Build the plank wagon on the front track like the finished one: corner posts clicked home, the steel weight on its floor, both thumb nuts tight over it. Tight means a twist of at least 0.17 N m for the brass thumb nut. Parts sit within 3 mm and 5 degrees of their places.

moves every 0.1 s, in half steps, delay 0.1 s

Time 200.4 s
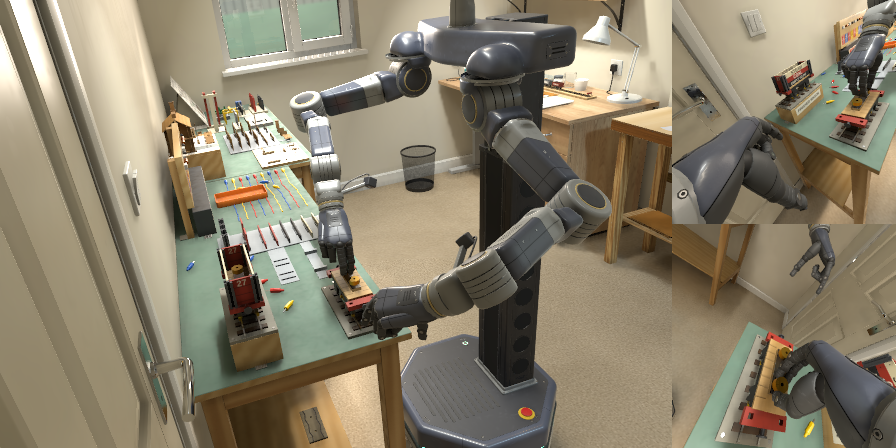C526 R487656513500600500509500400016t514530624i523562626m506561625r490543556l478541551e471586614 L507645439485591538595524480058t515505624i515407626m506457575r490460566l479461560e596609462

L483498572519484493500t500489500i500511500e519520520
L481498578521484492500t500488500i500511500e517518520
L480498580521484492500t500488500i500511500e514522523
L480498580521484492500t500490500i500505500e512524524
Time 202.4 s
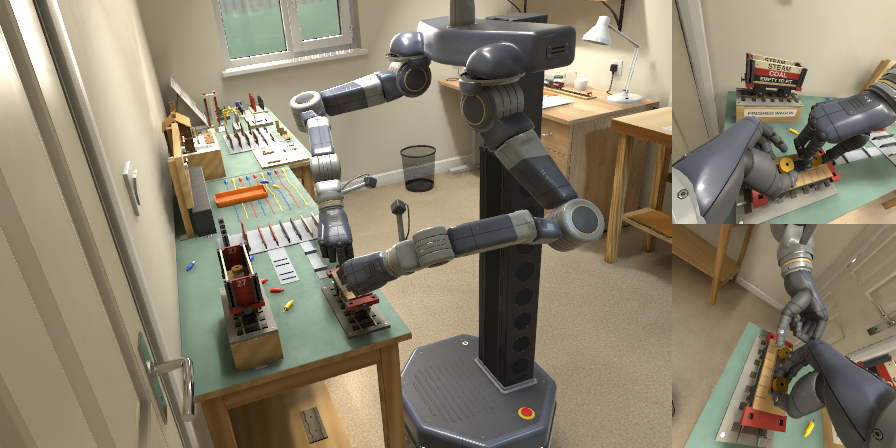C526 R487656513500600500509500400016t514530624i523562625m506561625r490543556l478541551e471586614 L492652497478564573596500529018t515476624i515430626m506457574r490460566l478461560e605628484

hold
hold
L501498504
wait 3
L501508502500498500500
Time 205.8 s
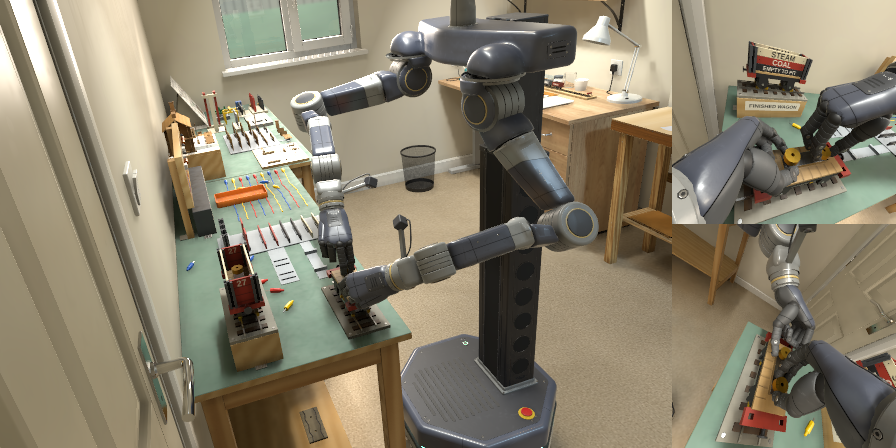C526 R487656513499600500505500400016t514530624i524561626m506561625r490543556l478541551e471586614 L492660497476563574595502530008t520471623i518438623m506457569r490460561l479460556e604631488

R501500502500568500500m500492497 Lt496499500i498498501m500500497l500500498
R500500500500576500500 Lt496500500i498497501m500499498r500499498l500499498
R500500500499582502500 Lt496501500i498496501m500499500r500498500l500499500
R500500500499584502500t504513496 Lt495502500m500500502r500499501l500500501
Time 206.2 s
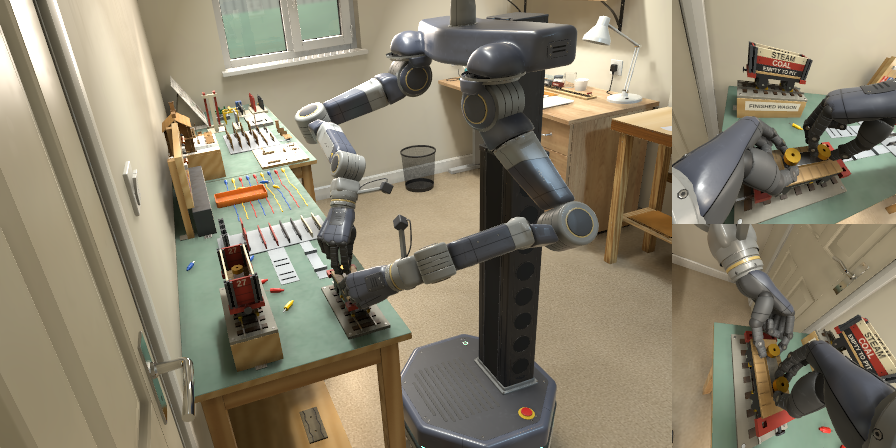C526 R487656514500600500456500410016t513530624i524561626m506562626r490543556l478541551e474595613 L492660497475563574595502530009t520471624i518438623m506456566r490460559l479460553e604631488

R500500500500582500500e526528441 Li497495502m500500503r500500503l500501502
R500500500500582500500 Lm500501503l500501502
R500500500499584502500e534514427 Lt495502501m500500503r500500503l501501502
R502500501499584502500e535502425 Li497494502
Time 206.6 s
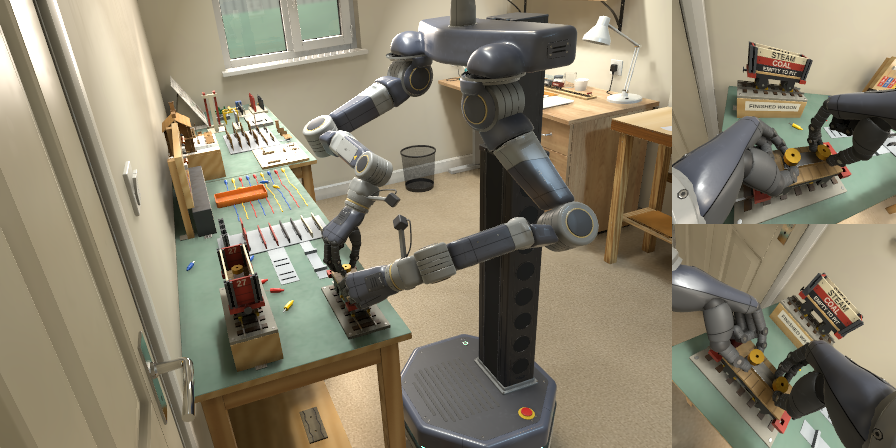C526 R487656514500600500412500453016t514530624i524561626m506562626r490543556l478541551e479601601 L491660497475563574595502530009t520472623i518439624m506457569r491459561l478460556e604631488

R502500501500564500500 Lt495502501m500500502l500500501
R502500501500532500500 Ll500500501
Lr499500501
Lm500500501
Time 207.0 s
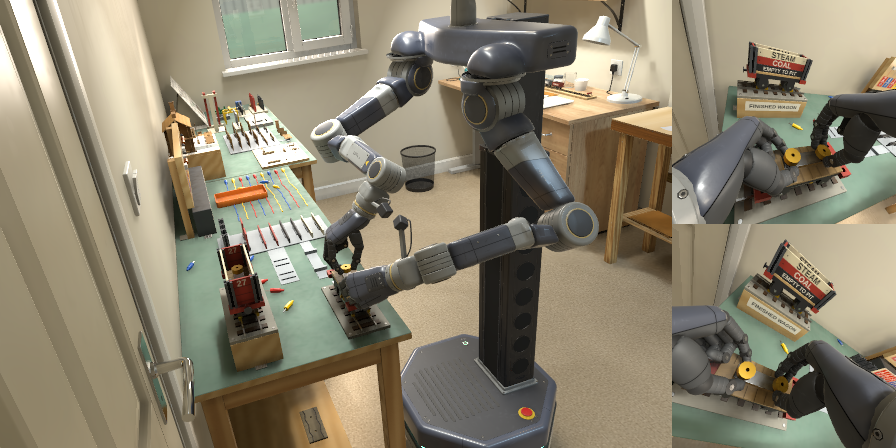C526 R487656514499600500401499488016t514530624i524561626m506562626r490543556l478541551e485602590 L492660497475563574595502530009t520471624i518438624m506457571r491459563l479461557e604631488

Ll500500501
R502498501501494498500t502507498i499496498m500496498e493492504
R501498502501482498500t499500500i500499500m500499500e487492515
R501498502501456498500t500498500i500501500m500501500
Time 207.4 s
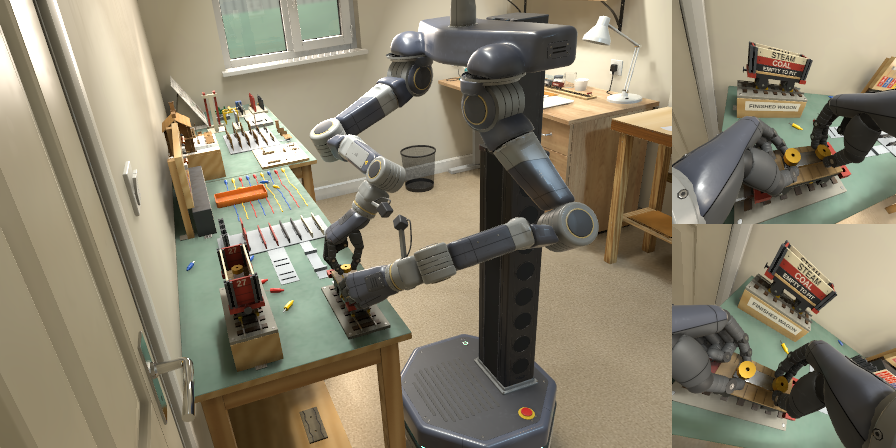C526 R487656514499600500401499485017t515530624i524562626m506562626r490543556l478541551e484602590 L492660497475563574595502530009t520471624i518438624m506457572r490459564l478461558e604631488

R499498502501422498500t499497500i500502500m500503500e463488568
R499498502500398500500t500496500i500503500m500504500e455476587
R501498502498392499500t500495500i499507499m500507499r500499502l500499501
R501500502498400499500t500497500r500497503l501497503e470466572
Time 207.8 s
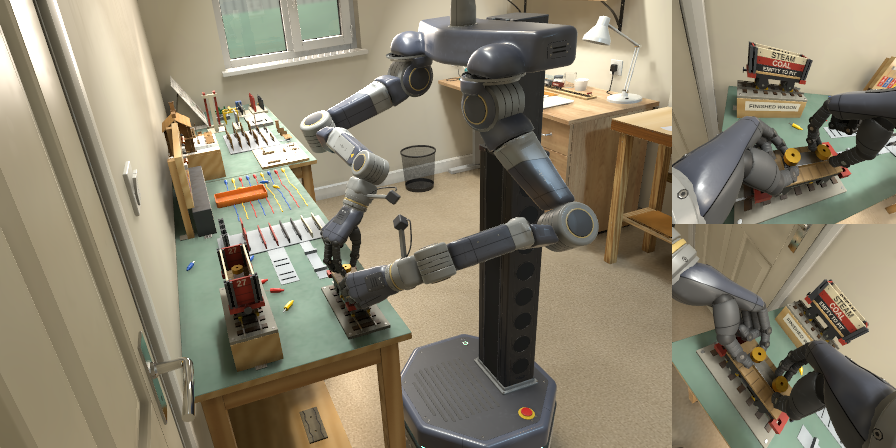C526 R487656514500600501428500430024t514526624i524565626m506566626r490543556l478541551e477598603 L492660497475563574595502530009t520471624i518438624m506457572r490459564l478461558e604631488

R498500499500414500500i499504499m500503499r500499505l501498505e474448544
R498500499501424498500t501500500i500501500r500499503
R496500501501430498500i500499500r500501505
R496498501498436499500r500499505l500501503
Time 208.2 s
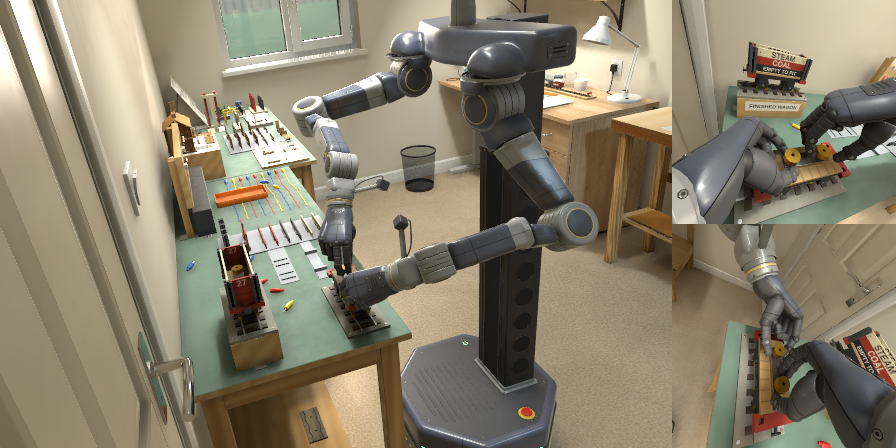C526 R488656514500600501485501401031t515524624i524570625m506570625r490541561l479539555e472590614 L492660497475563574595502530009t520471624i518438624m506457572r490459564l478461558e604631488

R496498499498438499500
R498500499500436500500r500499503l500500502
R500500500500430500500l500500501
R500500500500424500500l500500501
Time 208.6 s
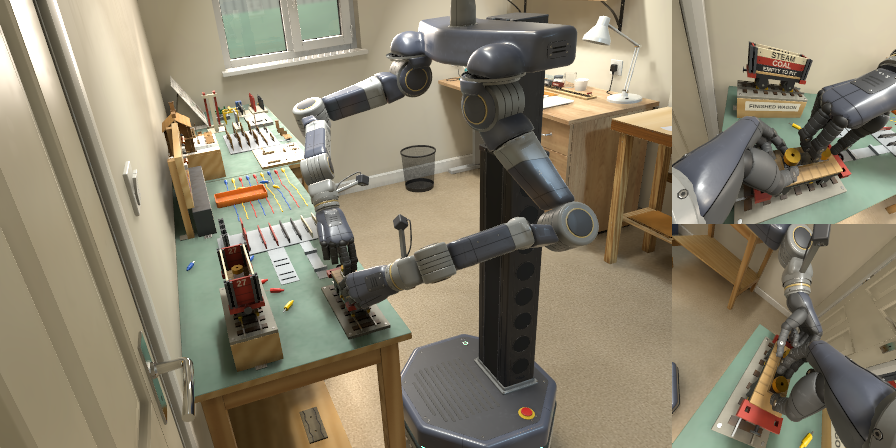C526 R487656514500600501532501405030t515524624i524569625m506570625r490540566l478540558e472591614 L492660497475563574595502530009t520471624i518438624m506457572r490459564l478461558e604631488

R501500498500418500500l501500501e525538445
R500502500500406500500
R499502502500404500500
R500496500498426499500
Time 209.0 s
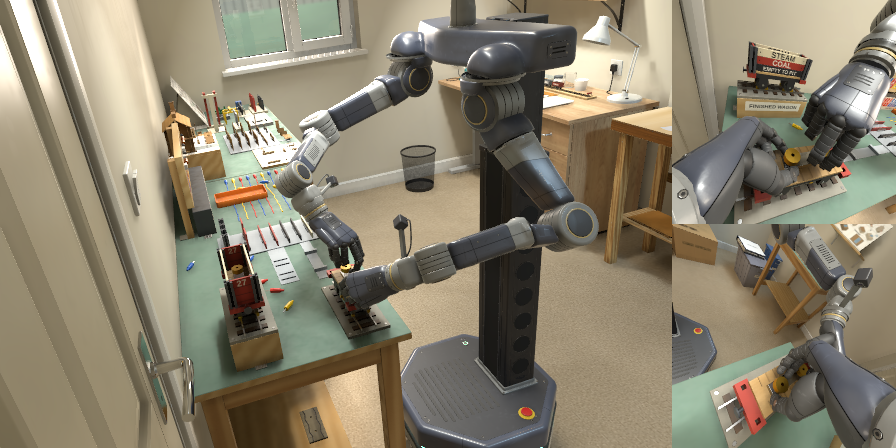C526 R487656514500600500583500444030t515524624i524569625m506570625r490540566l479540559e477597602 L492660497475563574595502530009t520471624i518438624m506457572r490459564l478461558e604631488

R499496502500456500500
R499498504499480502500
hold
hold
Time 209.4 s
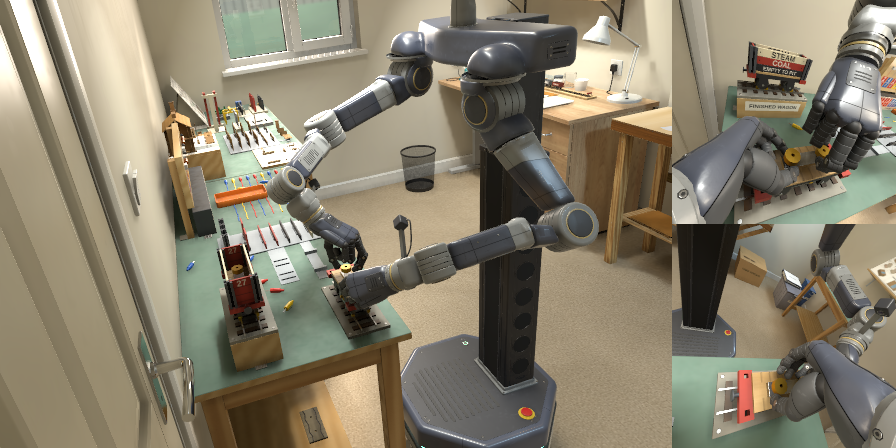C526 R488655514500600499596500471030t515524624i524569625m506570625r490540566l479540559e481595590 L492660497475563574595502530009t520471624i518438624m506457572r490459564l478461558e604631488

hold
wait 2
R498502499
hold
hold
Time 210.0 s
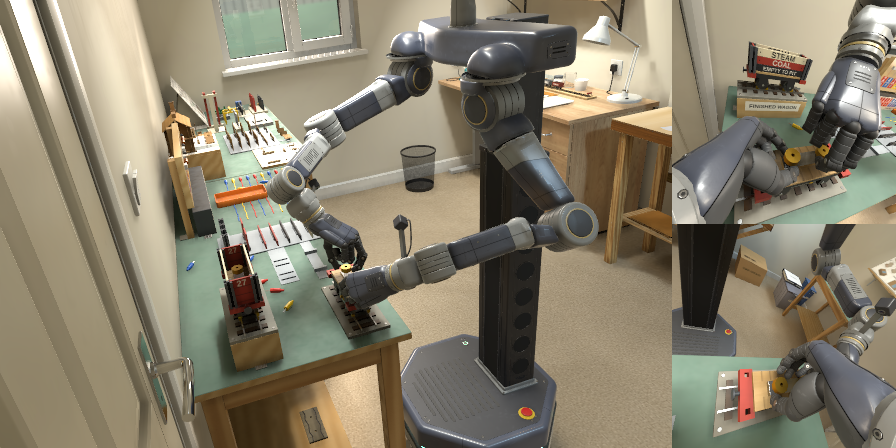C526 R487655514500600500596500470030t515524624i524569625m506570625r490540566l479540559e481595590 L492660497475563574595502530009t520471624i518438624m506457572r490459564l478461558e604631488

Rt500501500i500499500m500499500
R500502500t500504500i500496500m500496500
hold
Rt500504500i500496500m500496500
Rt500503500i500496500m500496500
Rt500503500i500496500m500496500
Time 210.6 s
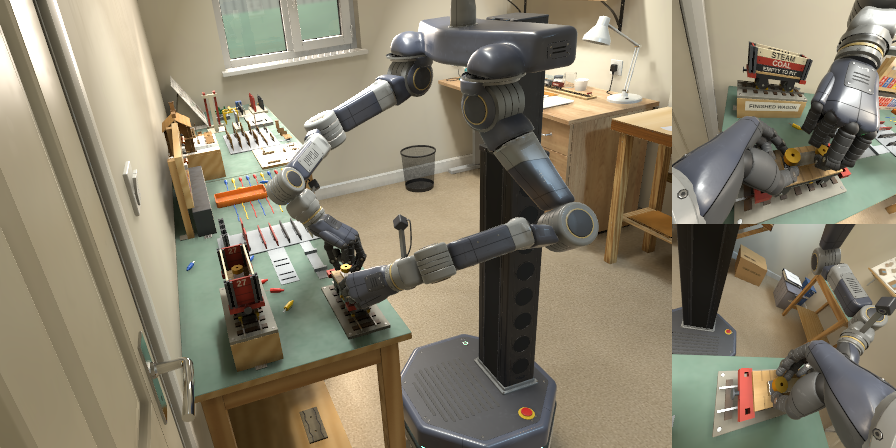C526 R487656514500600500596500470022t515528624i524565625m506566625r490540566l479540559e481595590 L492660497475563574595502530009t520471624i518438624m506457572r490459564l478461558e604631488

Rt500501500i500496500m500496500
Rt500499500i500499500m500500501
Rt500505499i500498499m500498499r500500499
Rt501512497i499496499m500496498r500500497l500500498
R499500502500502500500t501515496i499494498m500494497
R499500502500528500500r500500497l501500497e484502533
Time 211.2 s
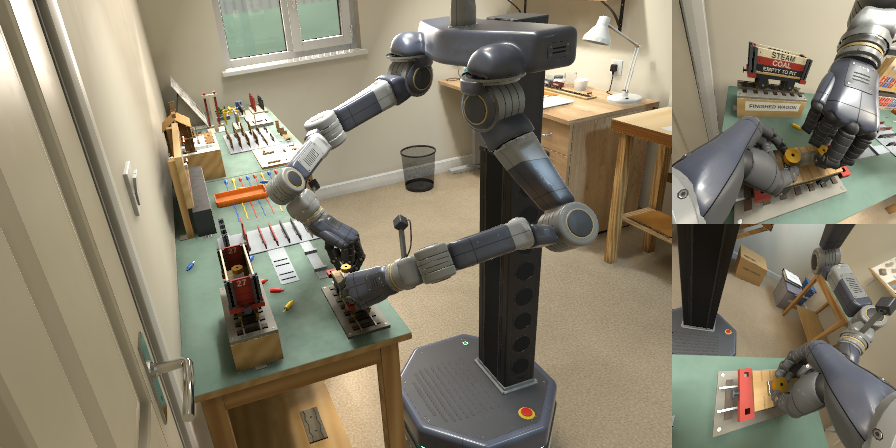C526 R487656514500600500596500470017t515530624i524562625m506563625r490540565l479540558e481595590 L492660497475563574595502530009t520471624i518438624m506457572r490459564l478461558e604631488

R499500502500566500500i499493498m499493497r500500497
R499500502500590500500r500500497l501500498
R499500502500594500500t502513496r500500497l500500498e477514591
R500500500499590498500r500500497l500500498
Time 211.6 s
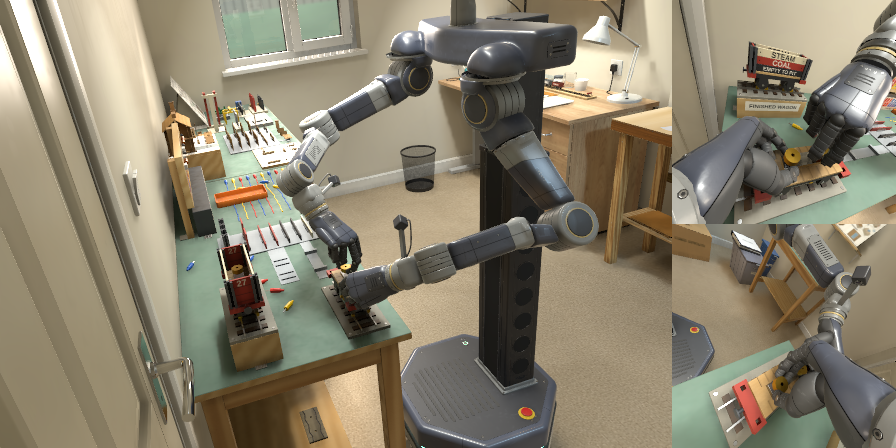C526 R487656514499600500569501428016t514531624i524562625m506563625r490540561l479540555e477598603 L492660497475563574595502530009t520471624i518438624m506457572r490459564l478461558e604631488

R500498500499582498500e484484554
R500500500500576500500r500501497l500501498e492492535
R502500501500576500500e510534524
R502500501500576500500e527566514
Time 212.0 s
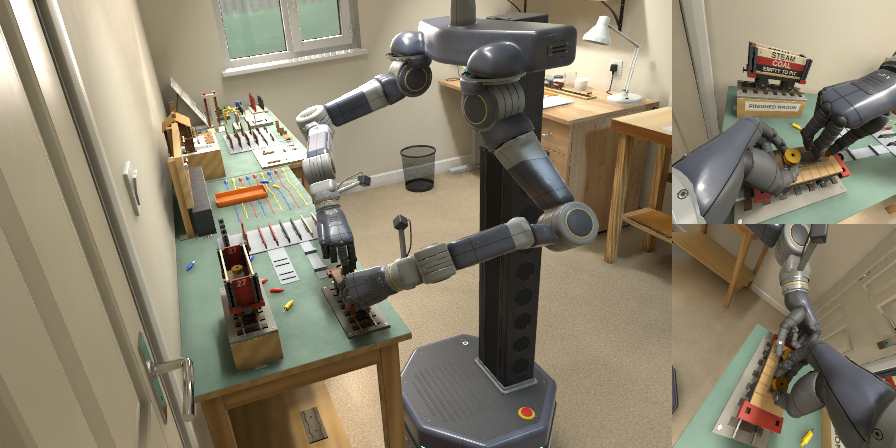C526 R487656514500600500515500401016t515531624i524562625m505563625r490540558l479540553e474597615 L492660497475563574595502530009t520471624i518438624m506457572r490459564l478461558e604631488

R500500500500580500500r500501499l500501498
R498500499500584500500
R498500499500588500500
R498500499502594501500r499501499
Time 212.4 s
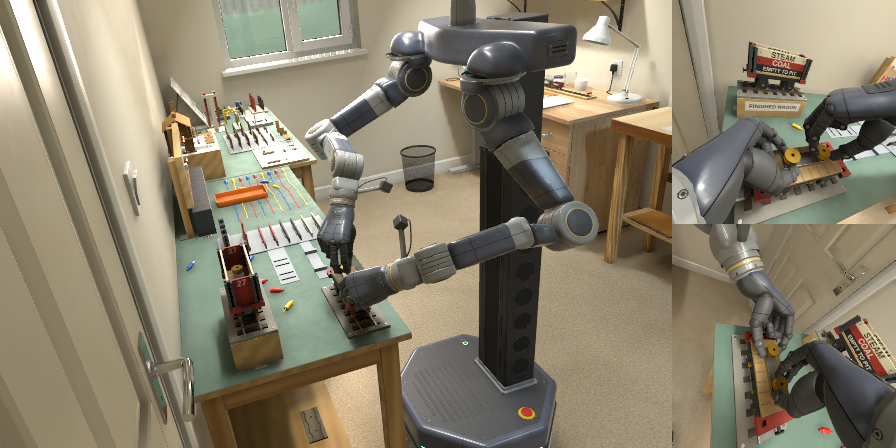C526 R487656514500600499456500410016t515531624i524562625m505563625r490541557l478541551e479608615 L492660497475563574595502530009t520471624i518438624m506457572r490459564l478461558e604631488

R498500499502596501500e528518427
R498498501502596501500
R498498501502576501500
R499500502502538501500
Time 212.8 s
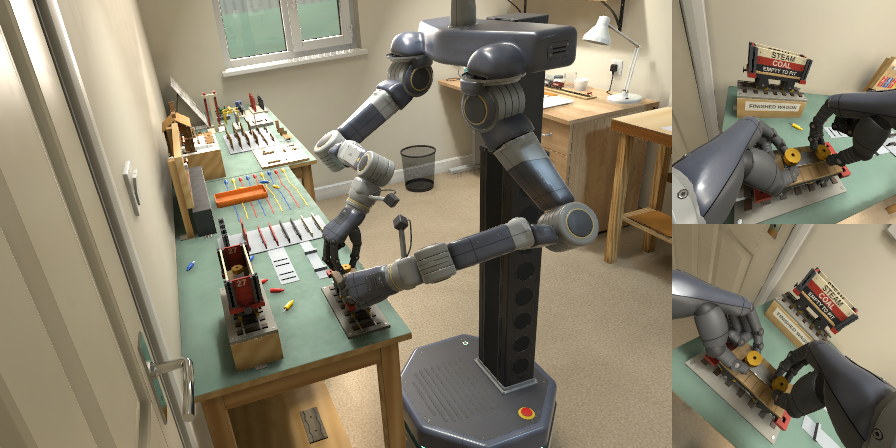C526 R487656514500600499409500459016t515531624i524562625m505563625r490542556l478542551e486613601 L492660497475563574595502530009t520471624i518438624m506457572r490459564l478461558e604631488

hold
hold
hold
hold
R499500502500488500500t501506499i499496499m500497499
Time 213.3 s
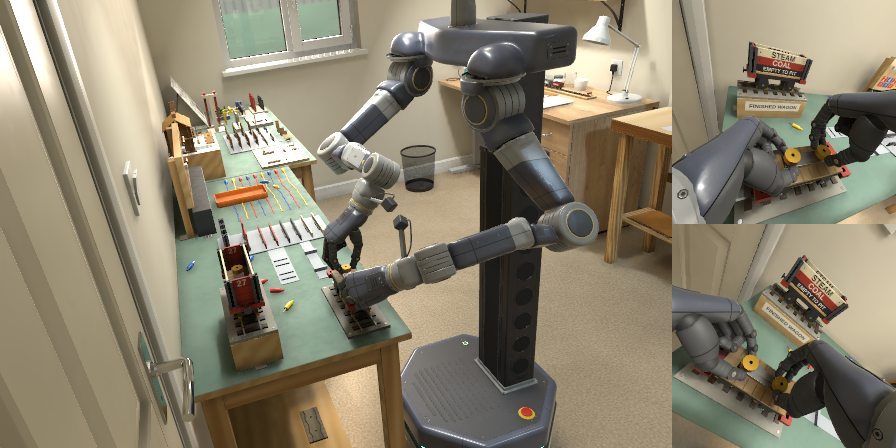C526 R487656514500600500405500468016t515531624i524562625m505562625r490542556l478542551e488614597 L492660497475563574595502530009t520471624i518438624m506457572r490459564l478461558e604631488

R499500502500472500500t499500500i500499500m500499500e484494525
R499500502500442500500t500499500i500502500m500502500
R499500502500414500500t499498500i500503500m500503500
R499500502501404498500t500497500i500504500m500504500e467482574
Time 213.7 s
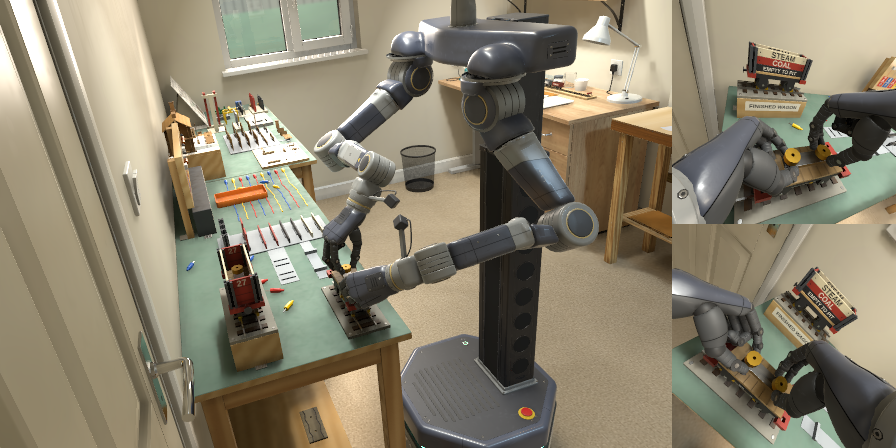C526 R487656514500600500416500446018t516529624i524563626m505563625r490542556l478542551e485613603 L492660497475563574595502530009t520471624i518438624m506457572r490459564l478461558e604631488

R500500500501402498500t500496500i500504500m500504500
R500500500498408499500t500498500m500502500e474466546
R499500502498416499500t500498500i500503500m500502500r500499504l500499504
R498500501500420500500m501501500l500499503
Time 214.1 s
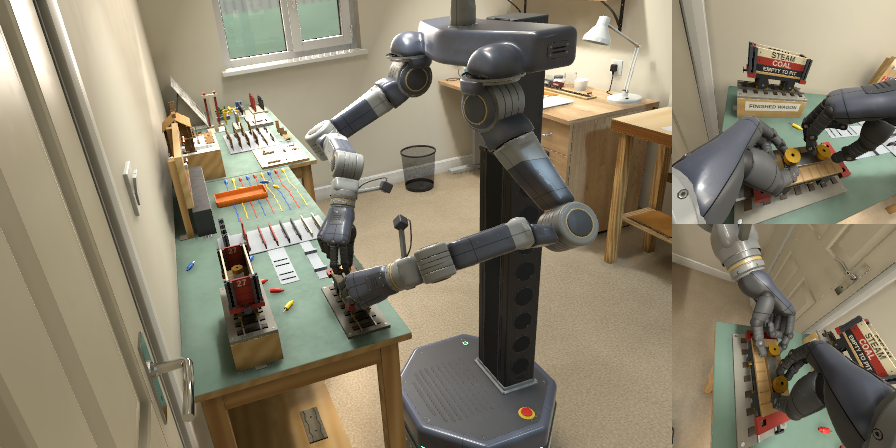C526 R487656514500600501472500404026t515526624i524567626m505568625r490542556l478542551e479607616 L492660497475563574595502530009t520471624i518438624m506457572r490459564l478461558e604631488

R499500498499422498500r500499507l501498506e488474492
R499498498499424498500t500499500m501501500l500500503
R498500499500420500500r500500504l500500503
R500500500500414500500l500500502
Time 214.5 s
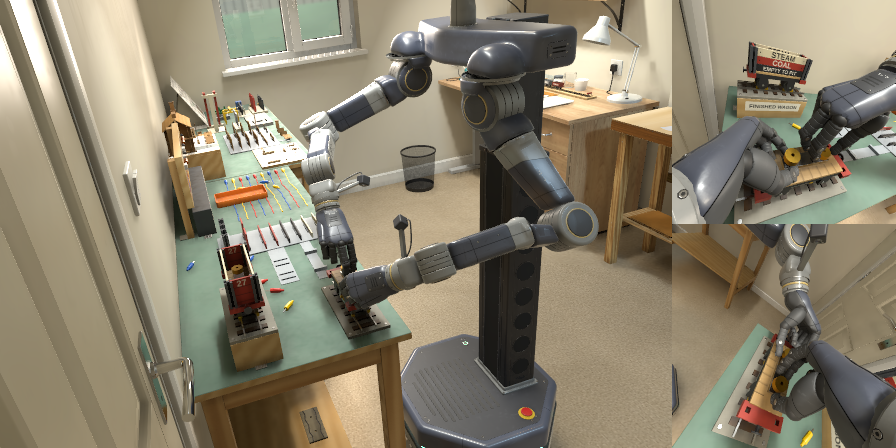C526 R487656514500600500530500405029t515525624i524569626m506569625r490540563l478540556e476602615 L492660497475563574595502530009t520471624i518438624m506457572r490459564l478461558e604631488

R502500501498408499500r500500502
R500500500498404499500e517472409
R501500498500418500500l501500501
R501500498500442500500
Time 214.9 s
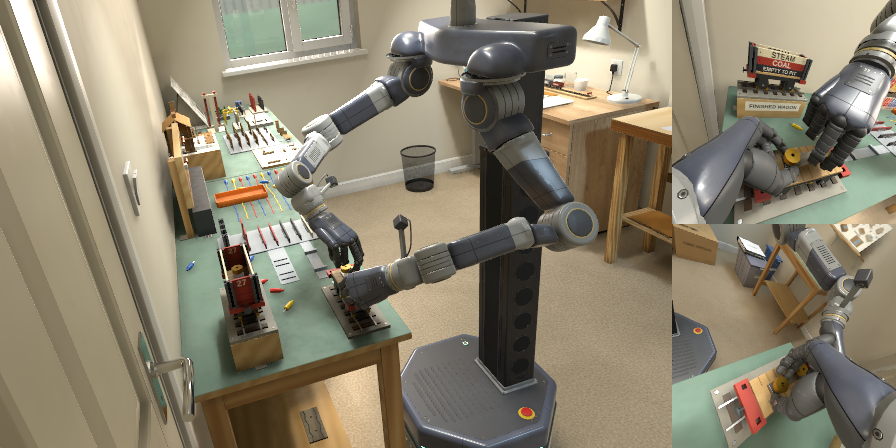C526 R487656514500600500583500445029t515525624i524569626m506569625r490541565l478540558e479600600 L492660497475563574595502530009t520472624i518438624m506457572r490459564l478461558e604631488

R499502502500468500500
Rl500499501
R498500501499498502500
hold
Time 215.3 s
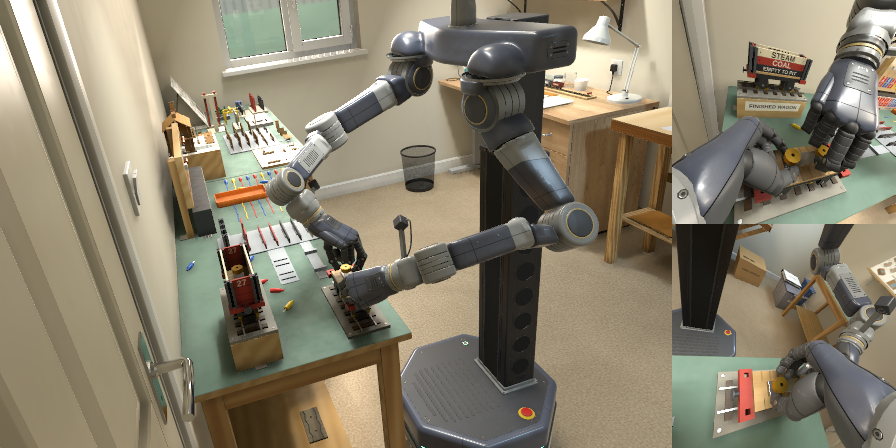C526 R487656514501600500595499470029t515525624i524569626m506569625r490541566l479540559e482596590 L492660497475563574595502530009t520472624i518438624m506457572r490459564l478461558e604631488

R500502500500500500500i499498500
Rt500504500i499494500m500496500
hold
Rt500504500i500494499m500496500
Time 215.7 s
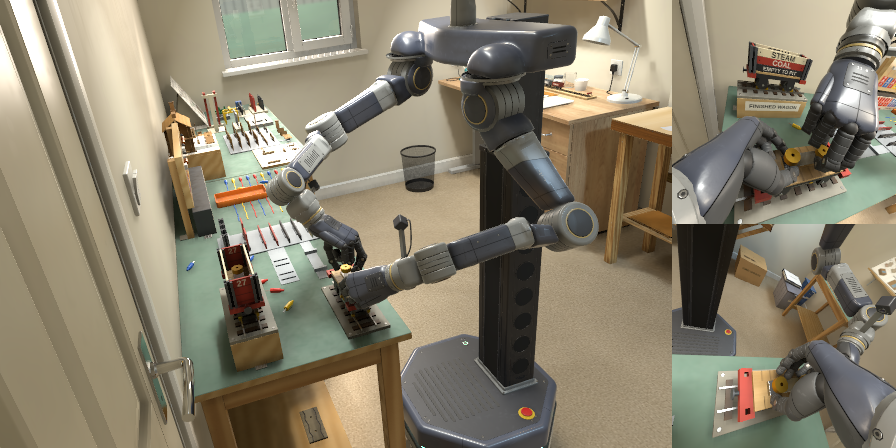C526 R487656514500600500596500470027t515525624i524567626m506569625r490541566l478539560e482596590 L492660497475563574595502530009t520472624i518438624m506457572r490459564l478461558e604631488

Rt500504500i500494499m500496500
Rt500504500i500497500m500496500
Rt500499500i500501500m500496500
Rt500502499i500499499m500499499
Rt500508498i499496499m500498499r500500499l501501498
Rt501509498i499495499r500500497
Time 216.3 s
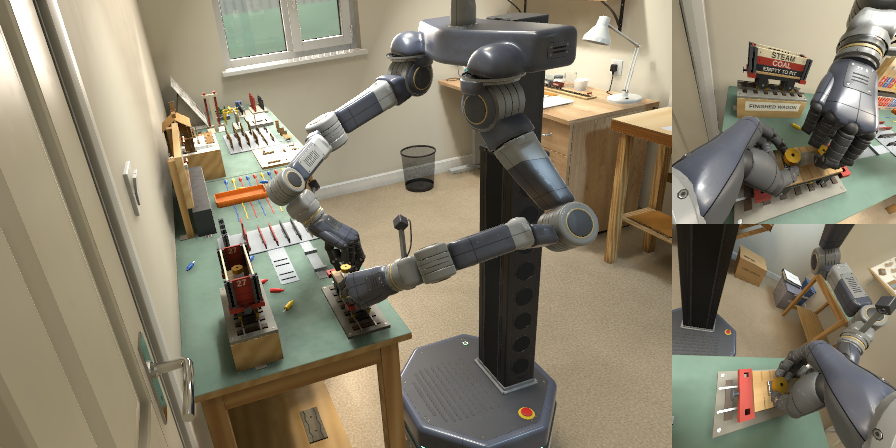C526 R487656514500600500596500470019t515529624i524562625m506563625r490541566l478539559e482596590 L492660497475563574595502530009t520472624i518438624m506457572r490459564l478461558e604631488

Rt501507498l501500497
R499500502500524500500t501508498m500496498r500500497l501500497
R499500502500564500500t501509498i499495498r500500497e473522575
R499500502500588500500l500500498
R499500502500594500500r500500497l500500498
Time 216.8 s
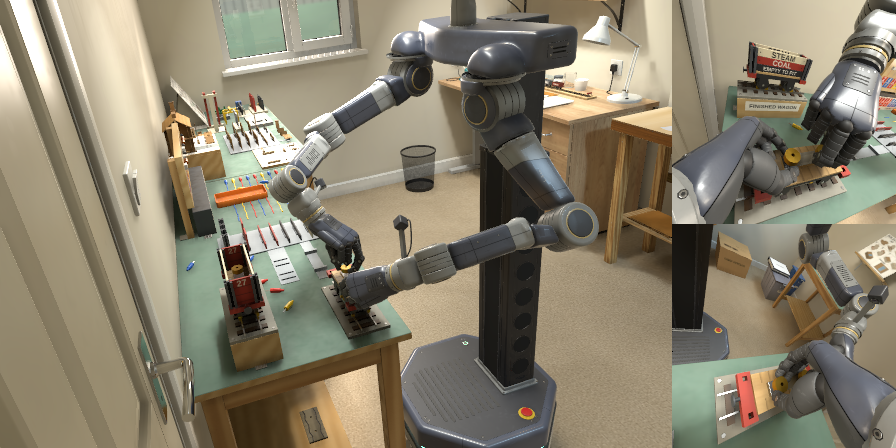C526 R487656514500600500587500450017t515530624i524562625m507563625r490540562l479539556e479599597 L492660497475563574595502530009t520472624i518438624m506457572r490459564l478461558e604631488

R499500502500592500500t502511497i499493498m499495498l500500498e483510576
R500500500498586499500t502509498i499494499r500501497l500501498
R502500501498582499500t502511497i499493498m499494498l500501498e508532542
R502500501501582498500t502510497r500501498e522550525
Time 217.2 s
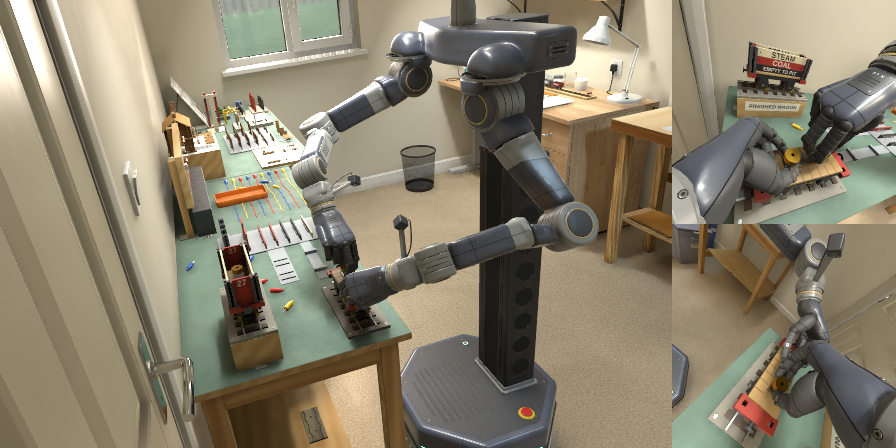C526 R487656514499600500536500407017t515531624i524562625m506563625r490540559l479540553e476601614 L492660497475563574595502530009t520472624i518438624m506457572r490459564l478461558e604631488

R500500500501584498500t502511497r500501498l500501499
R500500500500588500500t503512497i499493498l500501499
R500500500502590501500i499492498r500501499
R500500500502592501500r500501499
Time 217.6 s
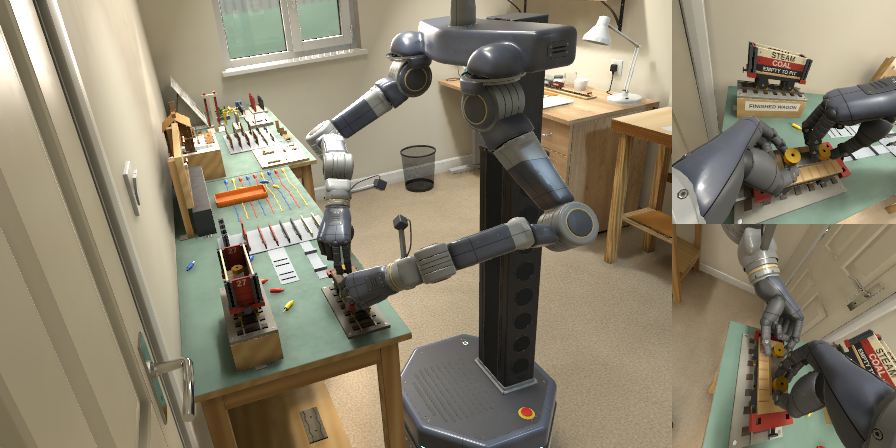C526 R487656514500600500474500404016t514531624i524562625m506563625r490542557l478541552e480610617 L492660497475563574595502530009t520472624i518438624m506457572r490459564l478461558e604631488

R498500499502596501500
R498500499502596501500e531512424
R499500502502592501500
R499500502502560501500
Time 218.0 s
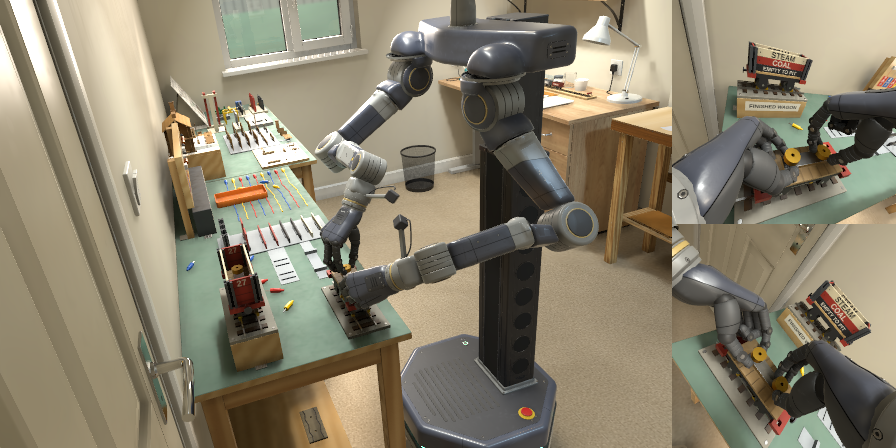C526 R487656514501600499418500443016t515531624i524561625m505562625r490543556l478541551e487616604 L492660497475563574595502530009t520472624i518438624m506457572r490459564l478461558e604631488

R499500502502524501500
Rt502508498i498494498m501497499
hold
Rt501507498i499495498m500498499
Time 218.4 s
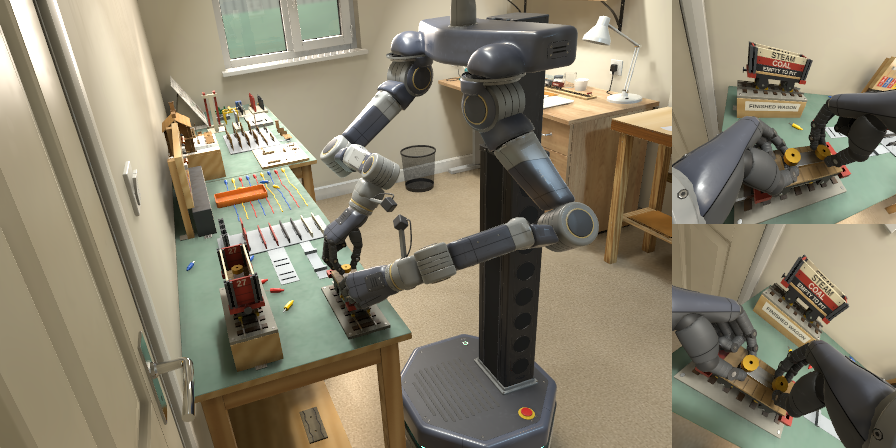C526 R487656514500600499405500468016t515531624i524562626m506562625r490543556l478541551e490616598 L492660497475563574595502530009t520472624i518438624m506457572r490459564l478461558e604631488

R499500502502490501500t500503499i500498499m500499499
R499500502500474500500t500499500i501500500m499500500e485496521
R499500502500446500500t500498500i500502500m500502500
R500500500500418500500t500497500i500503500m500503500e469492568
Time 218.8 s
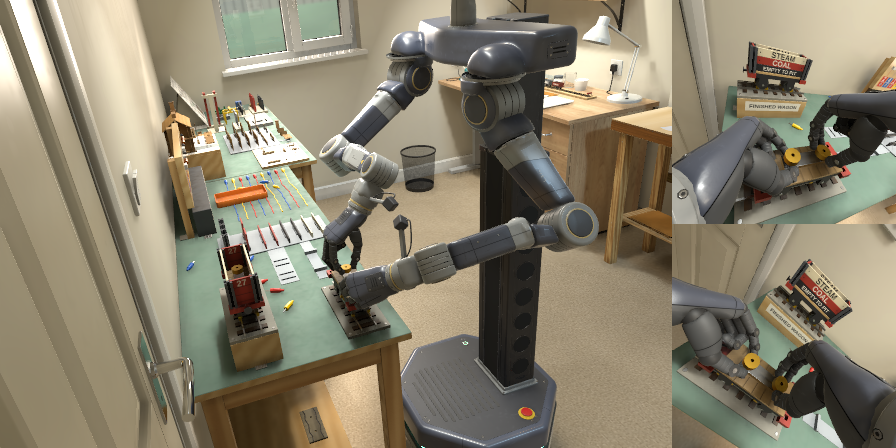C526 R487656514500600500409500459018t515530624i525563625m506563625r490543556l478541551e488616600 L492660497475563574595502530009t520472624i518438624m506457572r490459564l478461558e604631488

R500500500500404500500t500496500i500504500m500505500
R499500502500400500500t500496500i500506500m500505500r500498503l500499503e470476566
R499502502500406500500i499504500m500503501r500498506
R498500501499414498500r500498506l501498506
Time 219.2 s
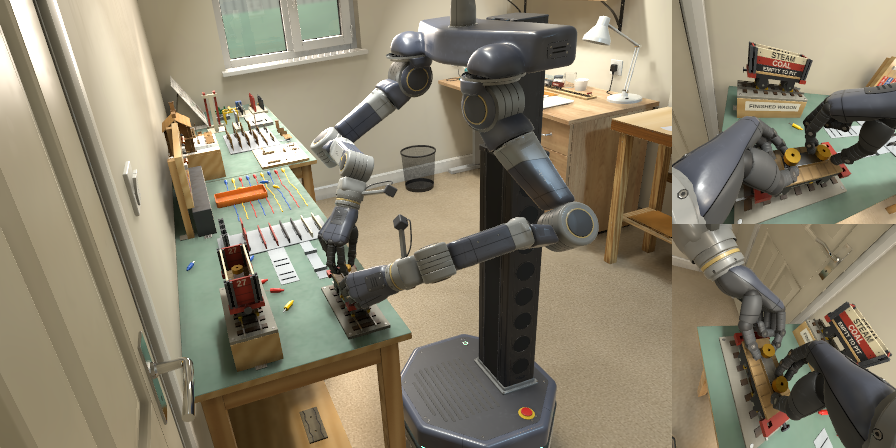C526 R487656514499600501455500411027t515525624i525567625m506568625r490542556l478541552e482613614 L492660497475563574595502530009t520471624i518438624m506457572r490459564l478461558e604631488

R500500500499418498500r500500503
R498500499498420499500r500500502l500500503
R498500499500418500500r500500502l500500502
R498500499500414500500l500500502
